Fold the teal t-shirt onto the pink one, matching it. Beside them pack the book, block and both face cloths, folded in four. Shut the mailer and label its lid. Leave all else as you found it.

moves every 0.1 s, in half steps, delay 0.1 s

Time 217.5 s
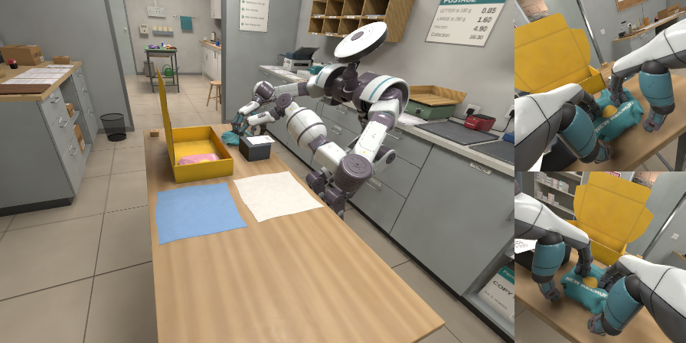C531 R495625559498597474416484449063t522517653i530599654m506600654e526606699 L503625540480597516595515526063t521484653i530400655m506401654e600614446

R494504496t502531494i500480497m500488499 L492504498t501479497i500513499m500507499
R494502498t502532491i500478496m500485498 L494502498t501480496i500514498m500510499
R496500498i500483496m500486498 L496502500t501484497i500513498m500510499
R496500498t500508498i500490498m500490499 L496502500t501489497i500510498m500509499
R496502498t500500501i500495500m500495500 L494502498t500492498i500508499m500508499
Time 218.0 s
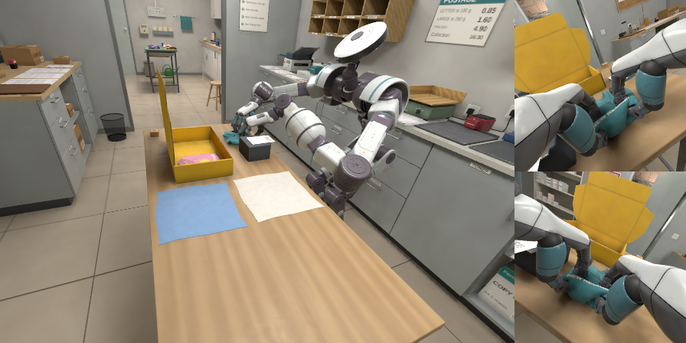C531 R493625558498596474416484449007t523552647i530576651m506584652e526607698 L501625539480597516595516525023t523458649i530418652m506411653e600614446

R496502498t500498502i500497500m500498501 L494502498t500494499i500507499m500507499
R496502498t499495502i500500501m500500501 L496502498t500495500m500506500
R494502498t499489504i500504502m500501502 L496502500t500495499i500506499m500505500
R494502498t499486504i500506502m500503502 L494502500t500494499i500506499m500505500
R494502498t499491503i500504502m500502502 L494502498t500493499i500507499m500505500
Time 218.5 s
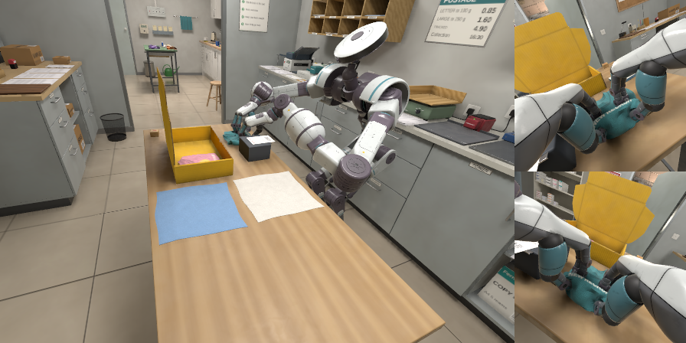C531 R492625557498596474416484449016t522543651i530578654m506580653e525607697 L500625539480597516595516525008t523451649i530425652m506421652e600614447

R494504498t499498501m500502501 L494502498t500491498i500508498m501505499
R494504498t500509498i500495499m500499500 L494504498t500490497i499510498m501505499
R494504498t502522494i500487496m500495499 L494504498t501489496i499511497m500506499
R494504498t503531488i500480492m500491497 L494504498t501488496
R494504498t504529488i499481493m500491497 L494504498i500511496m500505499
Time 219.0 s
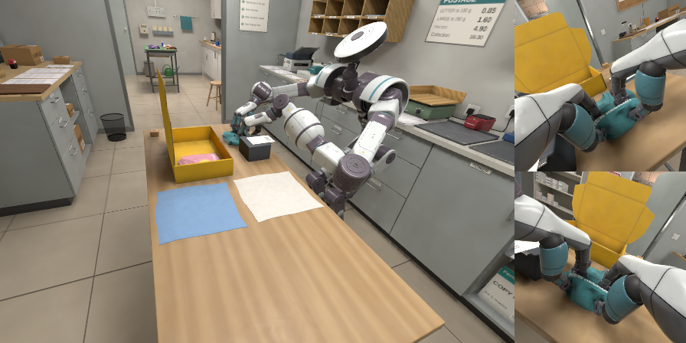C531 R491625557498596474416484449010t522546651i530575653m506578653e525607697 L499625538480597516595516525005t523451650i529426653m506425653e599614447

R494504498t503526488i499482493m500492497 L494504498t501487496i500512496m500505499
R494504498t503526488i499481493m500492498 L494504500
R494504498t504527487i500479492 L492506500t500486495
R494504498m501492497 L492506498i500513496m501505498
R494504498t504528487i500478492m501492497 L494506498
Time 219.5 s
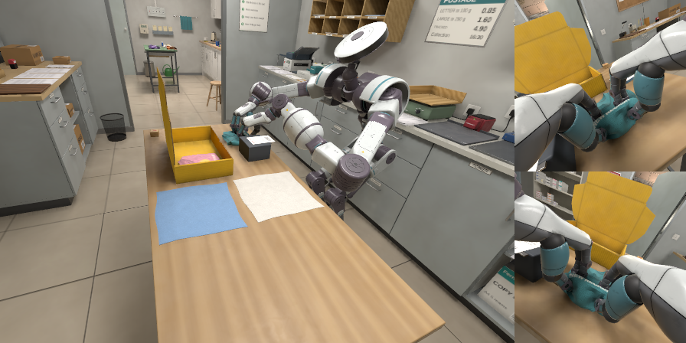C531 R490625556498596474416484449003t523550650i530574653m506573652e524607696 L497625538480597516595516526004t523451651i530426654m506427653e599614447

Rt503529487 Lt501485495
Rm500491497
Rt503530486i498478491 Li499513495
R498506500m500491497
Lt500484494m500505498
Rt503531486m501491497
hold
Rm501490496
Ri496477490
Rt503531485
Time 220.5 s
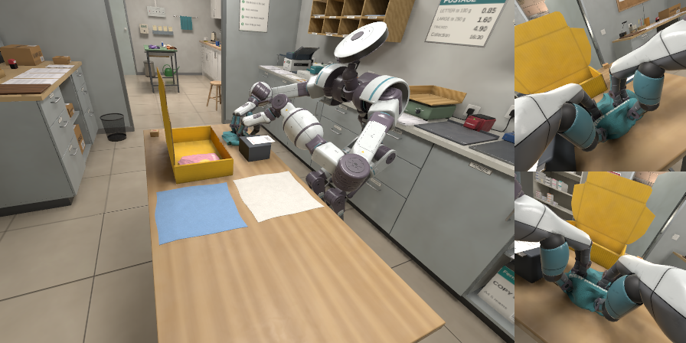C531 R489625556497596474416484449002t523550651i533573654m506573653e524607695 L497625538480597516595516526004t523452651i529426654m506428653e599614447

Li500514495
hold
hold
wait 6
R496492500 L496492498
R496478500 L494480498500500502500
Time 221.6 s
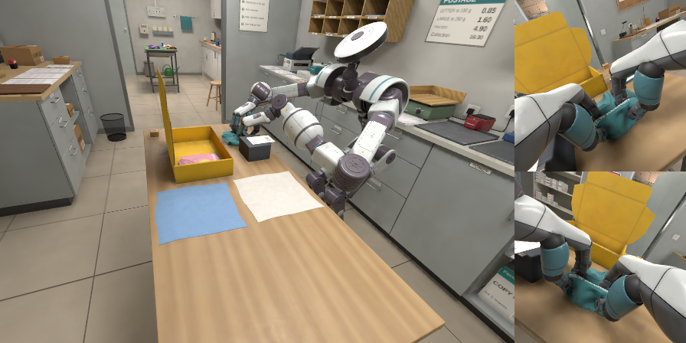C531 R489625556498596474416484449002t521550651i528573654m506572653e524607695 L497625538480597516595516526004t523452651i529427654m506428653e599614447

R494470498500500502500 L494470498e492482496
R494466498e488482493 L494466498e490478495
R494462498e488480493 L494462496500500502500e490478497
R492464498e490486493 L492464496
R490464495498502502500e491486489 L488462495500500502500
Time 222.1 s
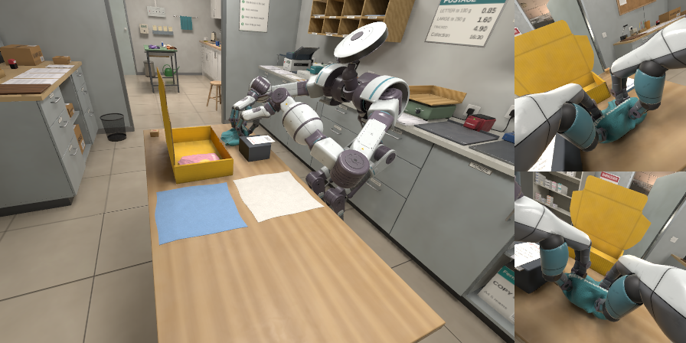C531 R488616555497596474416483449002t521550651i527573654m506572653e522604694 L495617537478596516595517526004t523451651i529427654m506428653e597609447

R488462493 L486462495500500502500
R484460493498500502500 L484462493500500502500
R482460493 L482460491
R478460493500500502500 L480458491500500504500
R478458493500500504500 L480460493
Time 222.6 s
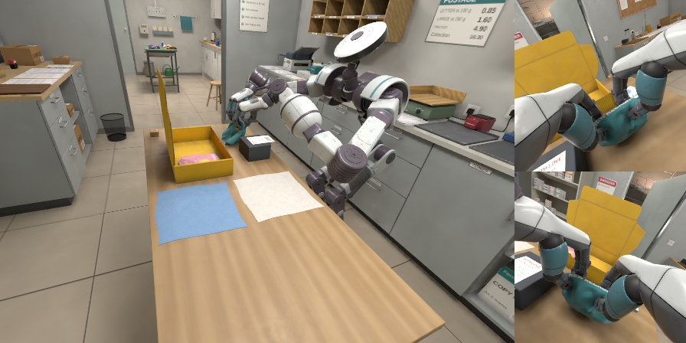C531 R483606553495596472416481449002t521550651i527573654m506572653e519600691 L491606535477596515595519526004t523451651i529427654m506428653e593604447

R480460493 L480460491
R480458493498500502500 L482458491498500502500e486472499
R482460493 L482460493e486472499
R484460493 L484460495500500502500e486476503
R482460493 L484460493e488478503
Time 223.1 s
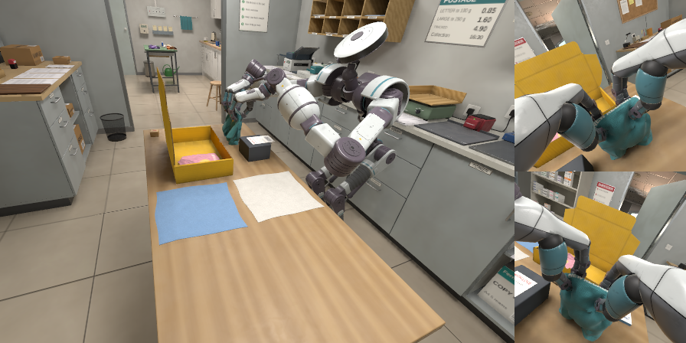C531 R478595551494596472416479449002t521550651i527573654m506572653e515597686 L486595533475596515595520525004t523451651i529427654m506428653e589598448

R482460493 L482460491
R484460495 L484460493
R486460495e489476487 L486460493
R490460495 L492458496
R494458498 L496460498
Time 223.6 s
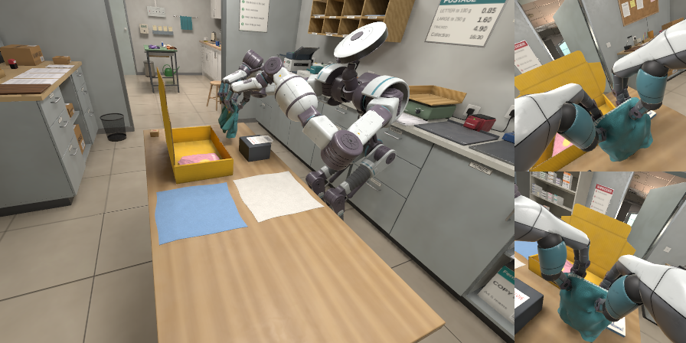C531 R474584550494596472416480449002t521550651i527573654m506572653e512591681 L482584531475596515594521525004t523451651i529427654m506428653e585591449

R498458500 L498458500
R500458502 L500460500
R502460502 L502458500e492470502
R504458500 L502456500e492468502
R506456500 L504458502e492472504
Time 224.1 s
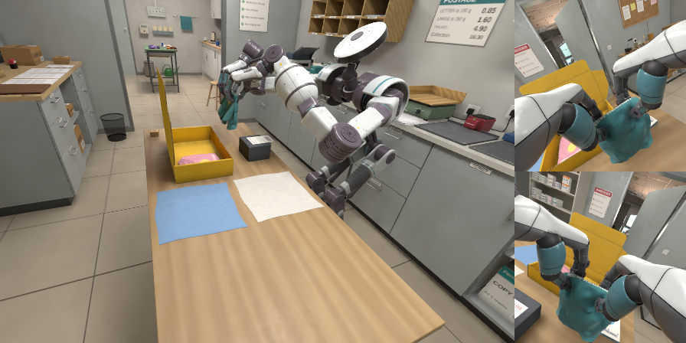C531 R473573550494596472416479449002t521550651i527573654m506572653e510586678 L481573531475596515594521525004t523451651i529427654m506428653e582585450

R506460502 L506462502
R504476502 L506476502
L502492502
R498500500
hold
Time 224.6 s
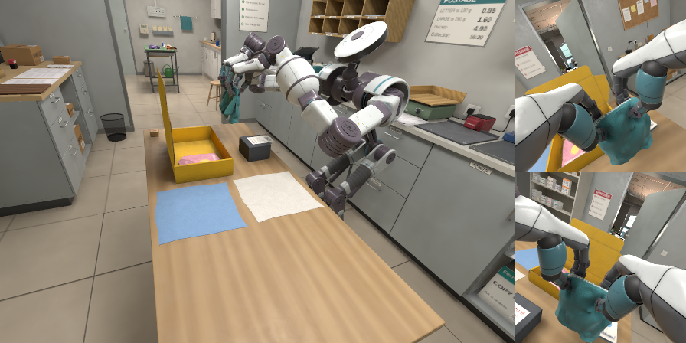C531 R474566550494596472416479449002t521550651i527573654m506572653e508582676 L482566531475596515594521526004t523451651i529427654m506428653e581580451

hold
hold
hold
R502498502
hold
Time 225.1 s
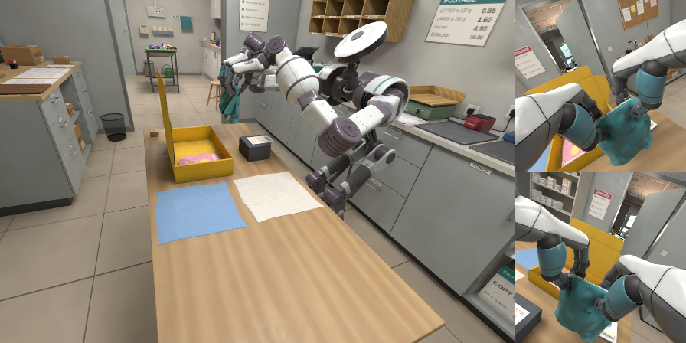C531 R474566550494596472416479449002t521550651i527573654m506572653e508582676 L482566531475596515594521525004t523451651i529427654m506428653e581580451

R500500500
hold
hold
hold
hold
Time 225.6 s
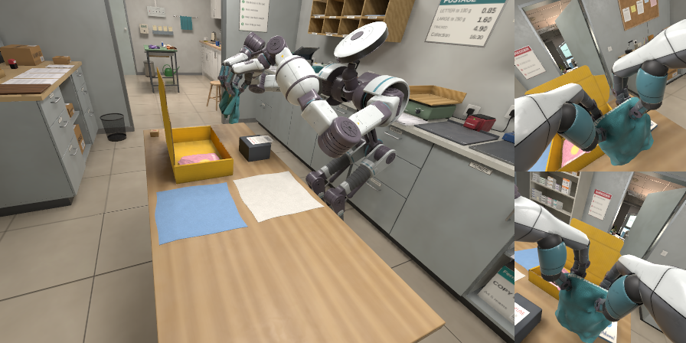C531 R474566550494596472416479449002t521550651i527573654m506572653e508582676 L482566531475596515594521525004t523451651i529427654m506428653e581580451

hold
hold
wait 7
B500501500
B500503500
B500506500
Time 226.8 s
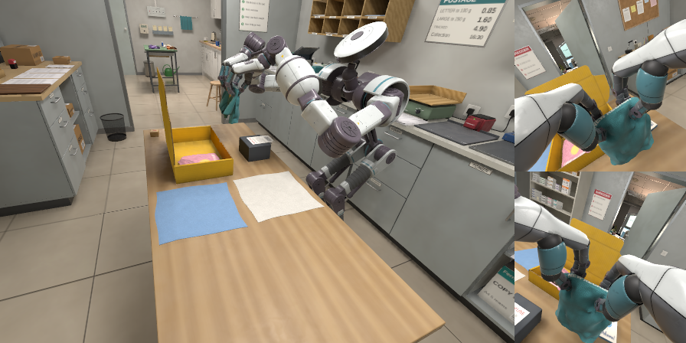C531 R474566550494596472416479449002t521550651i527573654m506572653e508582676 L482566531475596515594521525004t523451651i529427654m506428653e581580451

B500508500
B501509500
B501511500
B500513500
B500515500
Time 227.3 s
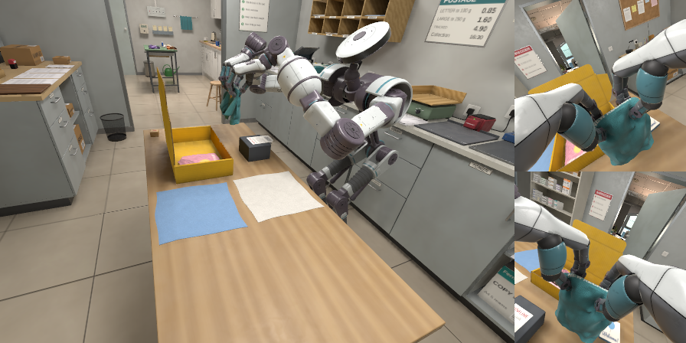C531 R476566546494596472416479449002t521550651i527573654m506572653e510582672 L484566527475596515594521526004t523451651i529427654m506428653e582580447

B501517500
B501518500
B500520500
B500522500
R502498500 B501523500
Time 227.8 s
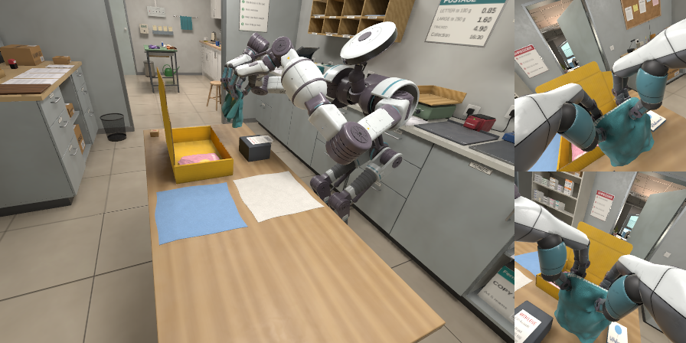C531 R479566537494596472416479449002t521550651i527573654m506572653e513582663 L487566519475596515594521526004t523451651i529427654m506428653e586580438

B501525500
B501527500
B501528500
B501529500
B501530500
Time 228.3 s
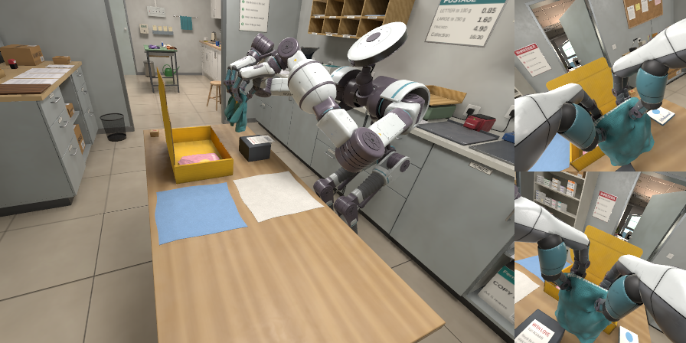C531 R484566526494596472416479449002t521550651i527573654m506572653e519582650 L492566507475596515594521525004t523451651i529427654m506428653e591580425

B501532500
B501533500
B501534499
B501535500
B501537500
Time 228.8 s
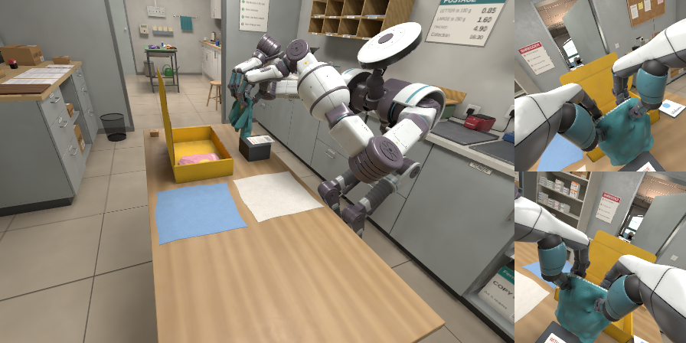C531 R491566508494596472416479449002t521550651i527573654m506572653e525582634 L499566489475596515594521525004t523451651i529427654m506428653e597580409

B501537500
B501538500
B501539500
B502539500
B502539500
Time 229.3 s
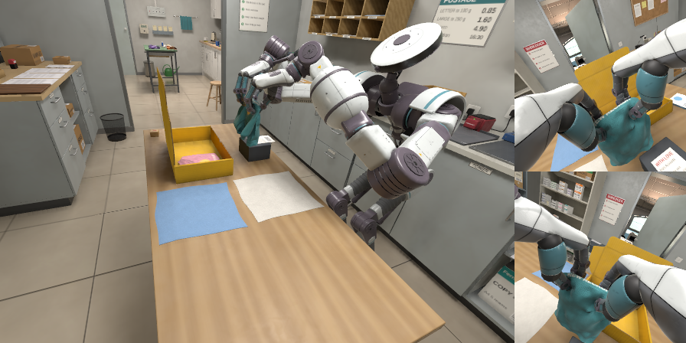C531 R498566491494596472416479449002t521550651i527573654m506572653e533582615 L505566472475596515594521525004t523451651i529427654m506428653e605580390

B501540500
B501541500
B501541500
B501541500
B501541500
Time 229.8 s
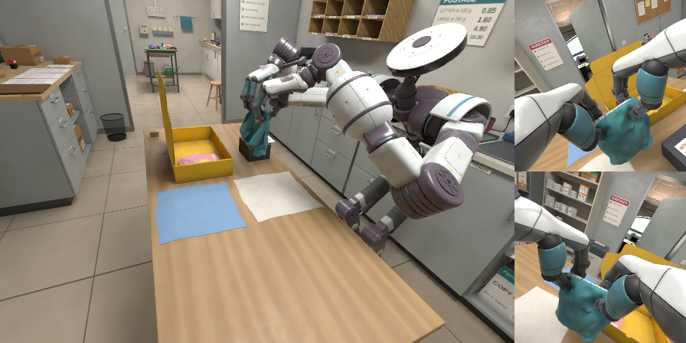C531 R507566469494596472416479449002t521550651i527573654m506572653e540582595 L514566450475596515594521525004t523451651i529427654m506428653e613580370

B502540500
B502540500
B501540500
B501540499
B501540499
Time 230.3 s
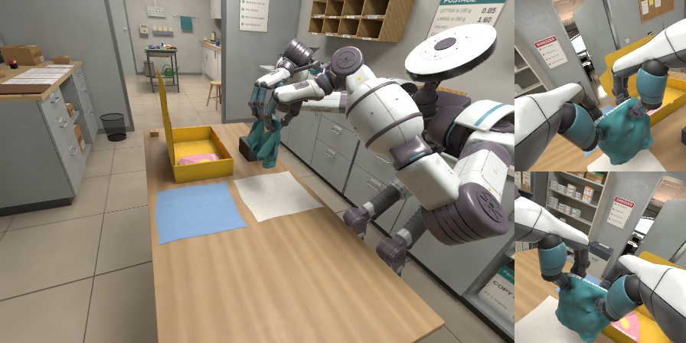C531 R514566448494596472416479449002t521550651i527573654m506572653e548582574 L522566429475596515594521525004t523451651i529427654m506428653e621580349

B501540500
B501539500
B502538500
B502537500
B501536500
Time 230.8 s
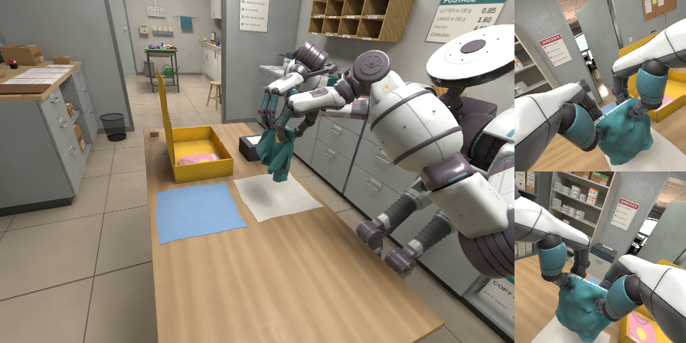C531 R522566428493596472416479449002t521550651i527573654m506572653e556582554 L530566410475596515594521525004t523451651i529427654m506428653e628580329

B501535500
B501534500
B501533500
B501532500
B501531500
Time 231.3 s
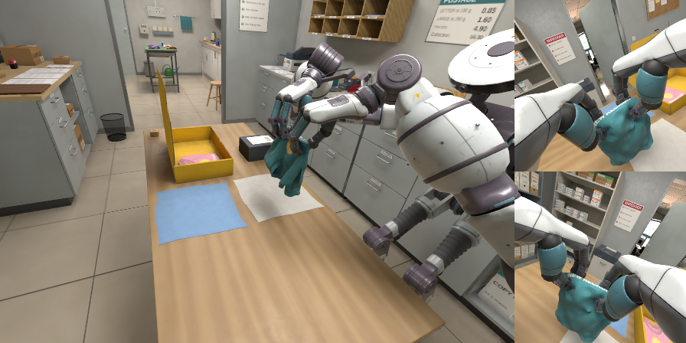C531 R529566411493596472416479449002t521550651i527573654m506572653e563582537 L537566392475596515594521525004t523451651i529427654m506428653e635580311

B501530500
B501528500
B501527500
B501525500
B500524500
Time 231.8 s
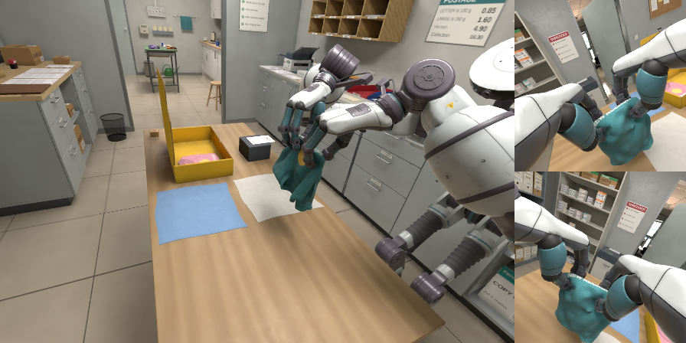C531 R534566397493596472416479449002t521550651i527573654m506572653e569582522 L542566378475596515594521525004t523451651i529427654m506428653e641580297

B500522500
B501520500
B501518500
B500517500
B500515500
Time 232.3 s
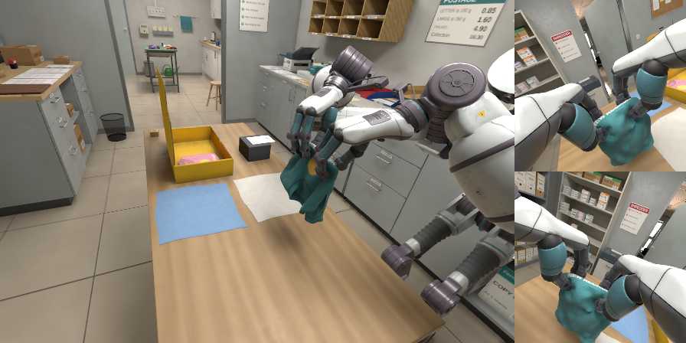C531 R539566385493596472416479449002t521550651i527573654m506572653e573582511 L547566366475596515594521525004t523451651i529427654m506428653e645580286

B501513500
B501511500
B500509500
B500507500
B500506500
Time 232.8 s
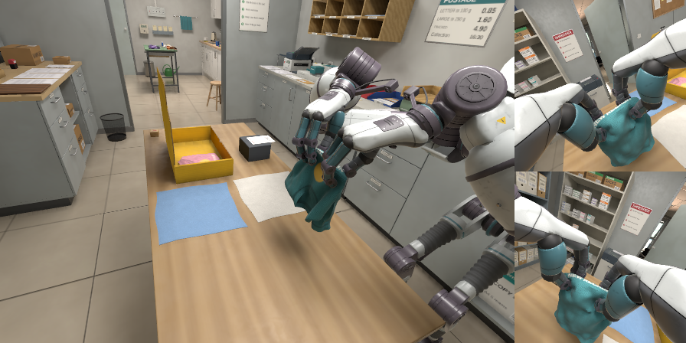C531 R541566379493596472416479449002t521550651i527573654m506572653e576582505 L549566360475596515594521525004t523451651i529427654m506428653e648580279

B500504500
hold
hold
hold
hold
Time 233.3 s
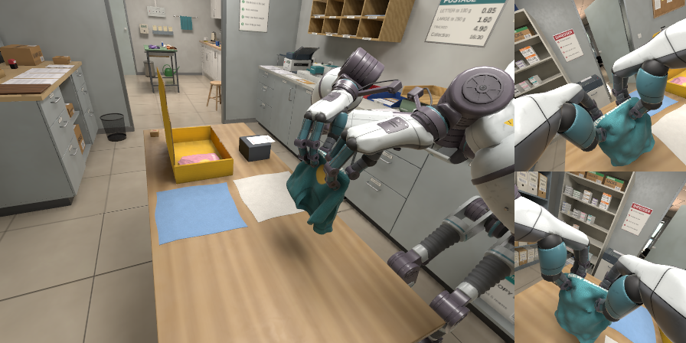C531 R542566377493596472416479449002t521550651i527573654m506572653e576582503 L550566358475596515594521525004t523451651i529427654m506428653e648580278

R502502498 L502502498
R514512495502500498500 L514512495500500498500
R527524492502500496500 L527522492502500494500
R531530490502500494500 L531528488502500494500
R529530490504500494500 L529530488500500494500
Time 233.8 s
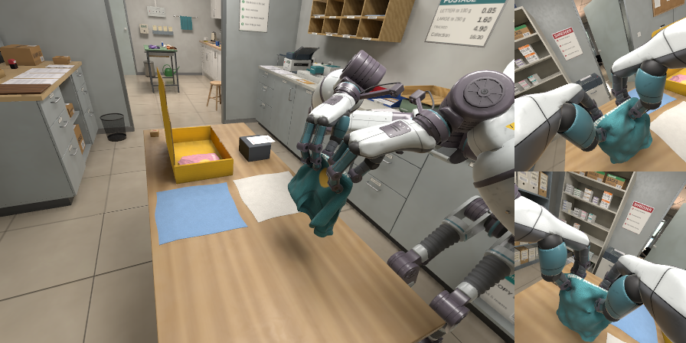C531 R545569376495596472416481449002t521550651i527573654m506572653e576583503 L553569358477596515595519525004t523451651i529427654m506428653e650582277

R527530490504500494500 L527530490500500492500
R525528489504500494500 L525528489502500492500
R523530489504500494500 L523530489502500492500
R523530487502500494500 L521530489502500494500
R521530487502500494500 L521530489500500494500
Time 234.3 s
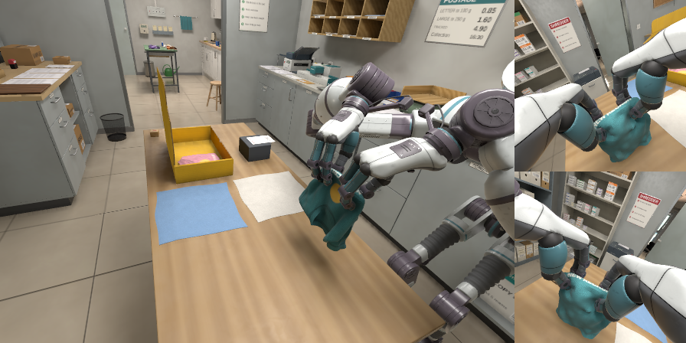C531 R552577374500597476415487449002t521550651i527573654m506572653e576586501 L560577355482597517596513526004t523451651i529427654m506428653e655587273

R519530489504500494500 L519530487500500492500
R517532489504500492500 L517532487502500492500e519508489
R515534487504500492500 L515532487502500492500
R513534487504500494500e499506490 L515534487502500492500
R513534487504500494500 L513534489502500492500
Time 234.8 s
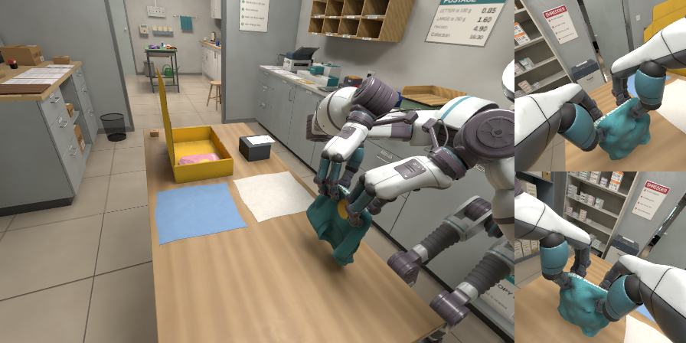C531 R557585371505598478415493448002t521550651i527573654m506572653e576589497 L565585352488598518596507526004t523452651i529427654m506428653e661590270

R511530489504500492500 L511530491502500492500
R507528490504500492500 L507528490502500492500
R497524490504500492500 L497526488503500490500
R489522487507500490500 L489522487503500488500
R479518485507500490500t505532485 L479516487503500488500
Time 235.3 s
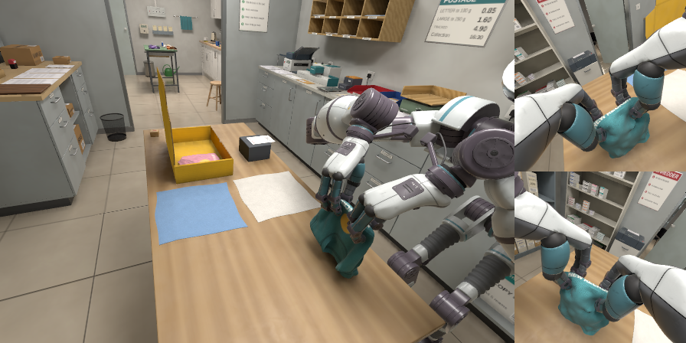C531 R560594367512598483414501448002t521550651i527573654m506572653e575592494 L568594349496598521597498526004t523452651i529427654m506428653e664594268

R473516484507500490500 L473516484503500488500m500505498
R469516484507500488500m500490496 L469516484503500488500
R469516484507500490500 L469516484503500490500
R471518486504500492500i502476490 L471518484502500492500
R473518488502500494500 L473518486502500494500
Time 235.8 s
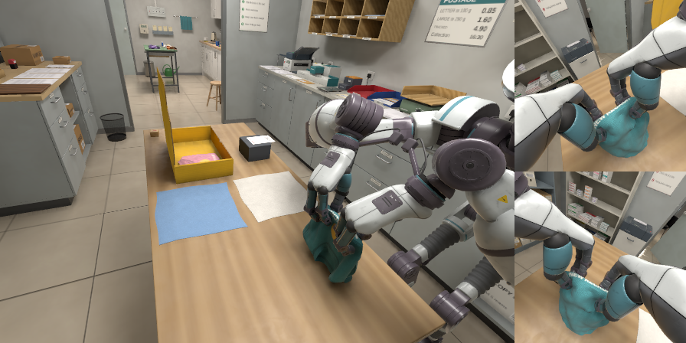C531 R553598363522597489415514448002t521550652i527573654m506572653e573592487 L561598345507597523596487526004t523452651i529427654m506428653e660595271

R473518488502500494500 L473518488502500494500
R471520488504500496500m501489496 L471520488500500494500e488496507
R471520488504502496500i495479491e497498486 L471522488500500494500
R473520486504500494500m501489495e497496484 L473520488502500494500
R473518486502500494500t505533485 L475520489502498494500
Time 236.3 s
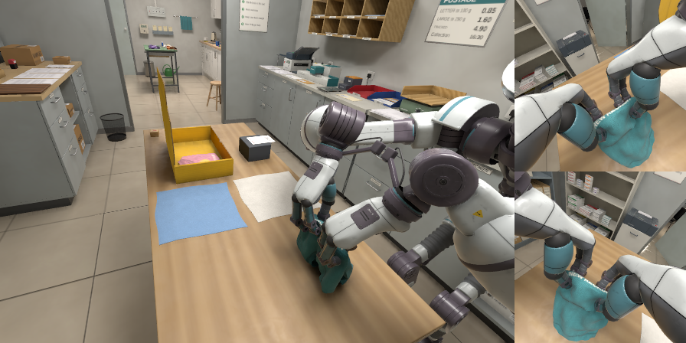C531 R546604360528596493416520449001t521550652i533570654m506572654e573593482 L554604342514596525595480525004t523452651i529427654m506428653e657594274

R475522489502500496500i499478490 L475522489500498494500
R475522491502500498500t506533484 L473522488500500496500
R475522491502500498500t505534484m501489495 L475520489500500498500
R475522489i494480491 L477522489500500498500
R475522489500502498500i494482492 L477524489
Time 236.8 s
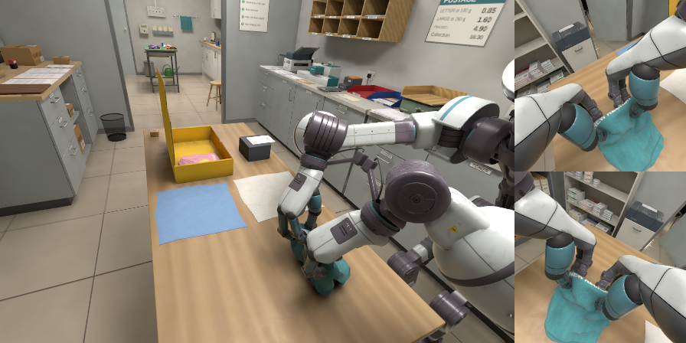C531 R539609357532595495418525449000t521551652i535567653m506572654e572593477 L547609339519595526593475525004t523452651i530427654m506428653e653595277

R475522491i496480491 L475524489500500498500
R476522491500500498500 L477522489
R476522491m500488495 L477522489
R476524493502500500500i501479490 L479524489500500500500
R478524493 L480524491
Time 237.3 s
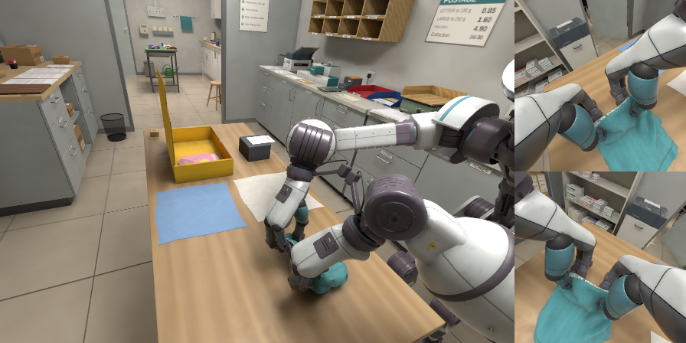C531 R533616354534594496418527450000t518551651i527569653m505572654e572595473 L540616336520594527593473525004t523452651i530427654m506428653e651597280

R480524493498500504500 L480524491500500504500
R480524493 L482524491
R484522495498500504500m502488495 L484524491498498506500
R490514495498500504500 L490514493
R496506500e500498508
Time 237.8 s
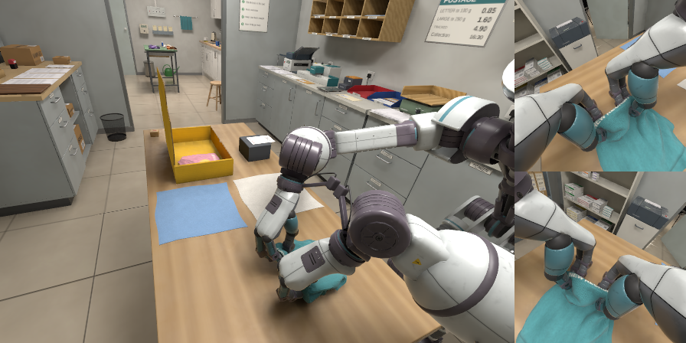C531 R528622352532594495418526450000t520552651i531568653m505572654e573598470 L535622334519595527593474525004t523452651i530427654m506428653e650600281

hold
hold
L500500500
Ri498479491
R496500500498500504500t505524490i498484494m501490496 L496500498500500504500
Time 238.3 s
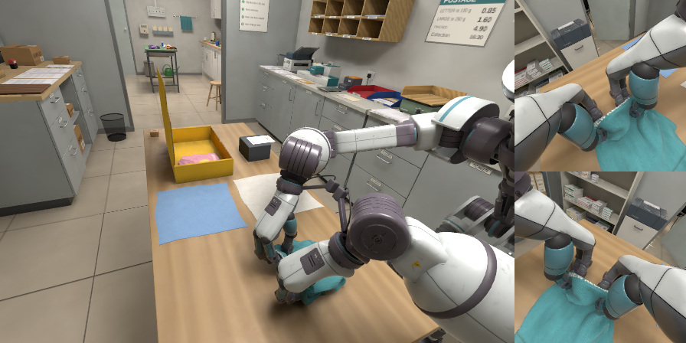C531 R527623352531595495417524449000t520552651i531568653m506572654e572598471 L534623333517595526594476526004t523452651i530427654m506428653e650600281

R494498498496500508500t503506498i499495499m500496499 L494500496498500508500t501485495i500512496
R494498498496500508500t502493501i500504500m500501500 L494500496498500508500t500488496i500510497m500503499e508498492
R494500498496500508500t502493501i500503500m500499500 L494498496498500508500t500490496i500509497
R492500498494500508500t502491501i500506500m500503500 L494498496497500510500t500494498i500506498m500501500
R494500500494500508500i500504501m500502500 L494500498497500510500t499501501i500501500m500498501
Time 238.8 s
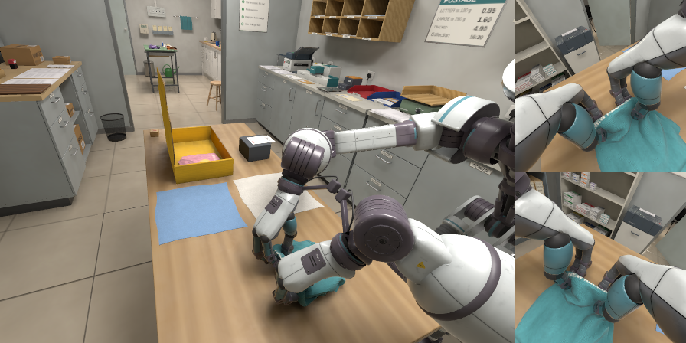C531 R525623351525596491416517449008t521544653i530572654m506572654e573598473 L533623332511596524595483526005t523453651i530428654m506428653e652600280

R496498500496500508500t500493501i500506501m500505500 L494500500498500508500t498509502i500494501m500494501
R496498498496500508500t500499500i500502500m500502500 L496498500498500508500t498507502i500497501m500497501
R496498498496500508500t500497500i500503500m500504500 L498500498497500510500t499510500i500494500m500495500
R496500500496500508500t500500499i500501500m500501500 L498500498497500510500t500502500i500499500m500499500
R498498500496500508500t500497500i500504500m500504500 L498498498497500510500t500503500i500497500m500497500
